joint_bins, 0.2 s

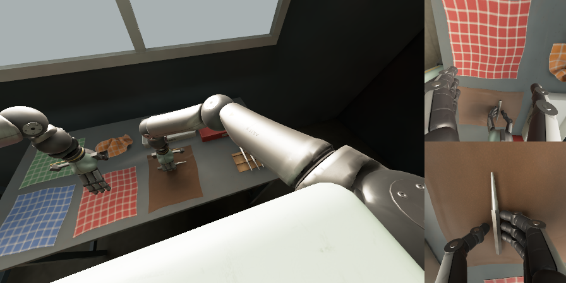R joints 80 -13 -119 54 -62 6 -17, 538 88 839, 1 0 -100, -100 4 -1, 19, tips 0 -19 145, 23 17 146, 0 18 146, -23 18 146. L joints 110 54 -126 106 -67 5 -41, 498 340 986, 1 0 -100, 100 0 1, 126, tips 0 76 145, 23 -74 147, 0 -74 147, -23 -74 147. Torso joints 831. Base. Head -18 54. Camera 126 -20 1548, 56 -18 -81, -31 -95 0

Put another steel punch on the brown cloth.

134 131 132 136 124 127 131 39 128 128 128 128 128 128 128 128 128 128 128 128 128 128 128 128 128 128 128 255 128 128 128 128 128 128 128 128 128 128 128 128 128 128 128 128 128 128
